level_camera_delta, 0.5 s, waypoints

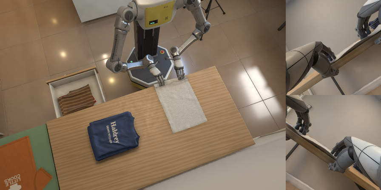R 165 1659 688, 34 65 -68, 30 -76 -58, 34, tips 15 28 133, 25 77 135, 6 78 135, -12 78 131. L 317 1660 743, 17 66 -74, -14 75 64, 36, tips 15 -27 134, 25 -78 135, 7 -80 135, -11 -77 131. Base. Camera 2459, 0 94 33, 100 0 0

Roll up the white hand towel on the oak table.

R498498505491500497488t501504501i500492500m500491500r500492500 L498498505490500496486t501495500i500509500m500511501r500508500 B500500500
